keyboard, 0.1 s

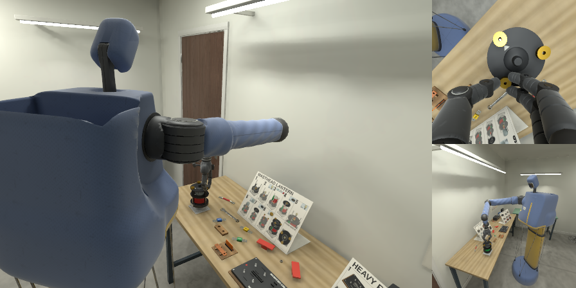R -40 752 1388, 0 100 0, 21 0 98, 13, tips 0 -19 176, 15 17 177, -15 16 178. Base. Camera 1780, 1 32 95, 100 -3 0

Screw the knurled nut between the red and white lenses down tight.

> r1 x13 thumb 0 -5 2 index 0 3 0 middle 0 4 2
